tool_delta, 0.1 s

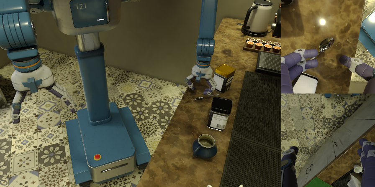R -262 443 466, 0 100 0, 94 0 34, 126, tips 0 -75 146, 12 74 147, -12 74 147. L 280 705 880, 6 100 -2, -88 6 48, 41, tips 0 31 130, 12 -27 131, -12 -27 131. Camera 1547, 0 63 78, 100 0 0

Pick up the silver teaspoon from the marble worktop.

R500500500 L499495499499501513492t500497500i500505500m500505500
